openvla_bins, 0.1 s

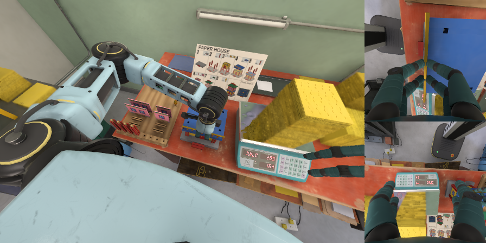R 361 109 267, 0 50 87, -98 -19 11, 112, tips 19 -66 131, 19 66 131, -19 66 131, -19 -66 131. L 90 42 527, 4 42 91, 26 -88 39, 0, tips 19 8 130, 19 -7 130, -19 -8 130, -19 8 130. Base. Head 25 60. Camera 1481, 0 -50 -87

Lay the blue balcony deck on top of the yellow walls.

128 128 128 128 128 128 255 128 128 128 128 128 128 128 128 128 128 128 128 128 128 128 128 128 128 0 128 128 128 128 128 128 128 128 128 128 128 128 128 128 128 128 128
